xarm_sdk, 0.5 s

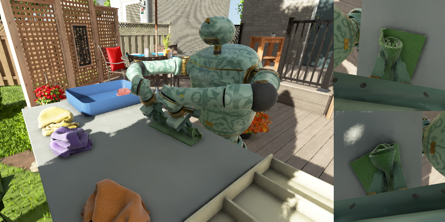R 464 -56 833, -53 -2 -85, -85 -5 53, 15. L 451 116 834, -52 -2 -85, 85 4 -52, 17. Base. Camera 975 620 1232, -58 -72 -39, -78 62 1
right.set_servo_cartesian([464.3, -55.6, 833.0, 147.8, 0.6, -87.0])
right.set_gripper_position(118)
left.set_servo_cartesian([451.4, 116.5, 834.5, -148.4, -0.3, 92.2])
left.set_gripper_position(129)
base.move(0.0, 0.0, 0.0)

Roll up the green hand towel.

right.set_servo_cartesian([471.1, -55.2, 836.5, 150.4, 0.1, -85.5])
right.set_gripper_position(251)
left.set_servo_cartesian([459.1, 117.4, 837.0, -150.0, 0.6, 93.1])
left.set_gripper_position(271)
base.move(0.0, -0.1, 0.0)
